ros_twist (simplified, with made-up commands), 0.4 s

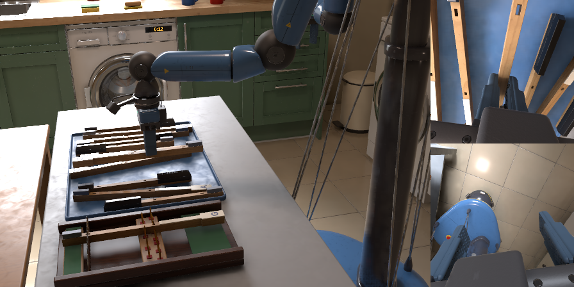R 221 -519 175, 0 0 -100, -48 -88 0, 94. L 502 318 81, 0 0 -100, -51 86 0, 12. Base. Camera -27 1421 658, 28 -86 -42, -96 -29 -2

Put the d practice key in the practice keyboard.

right_twist: {linear: {x: 0.000, y: 0.000, z: 0.000}, angular: {x: 0.00, y: 0.00, z: 0.00}}
right_gripper: {position: 0.094}
left_twist: {linear: {x: 0.000, y: 0.000, z: 0.213}, angular: {x: 0.00, y: 0.00, z: 0.00}}
left_gripper: {position: 0.000}
cmd_vel: {linear: {x: 0.000, y: 0.000}, angular: {z: 0.000}}
